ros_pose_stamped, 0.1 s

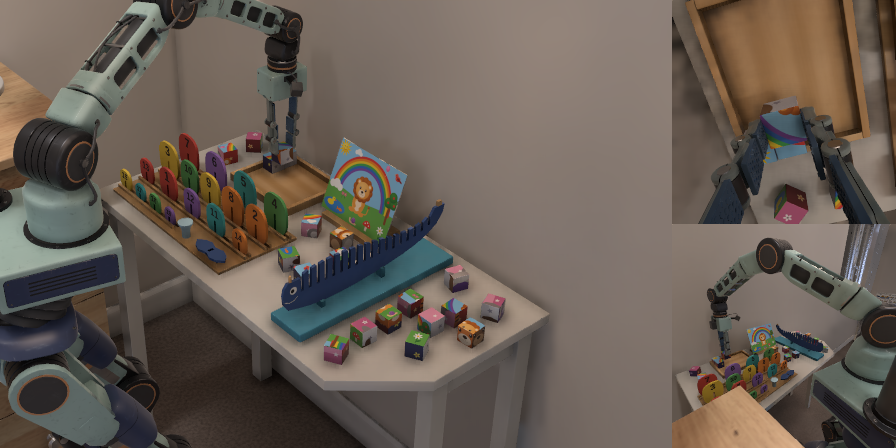R 589 307 96, -1 0 -100, -97 -23 1, 35. Base. Camera -292 -1671 1312, 38 74 -55, 89 -45 1
pose: {position: {x: 0.5887, y: 0.3073, z: 0.0963}, orientation: {x: 0.783, y: -0.622, z: -0.005, w: 0.005}}
gripper: {position: 0.0348}
base: {forward: 0.0000, left: 0.0000, turn_left: 0.000}

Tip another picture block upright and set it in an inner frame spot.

pose: {position: {x: 0.5923, y: 0.3077, z: 0.0924}, orientation: {x: 0.786, y: -0.618, z: -0.006, w: 0.001}}
gripper: {position: 0.0251}
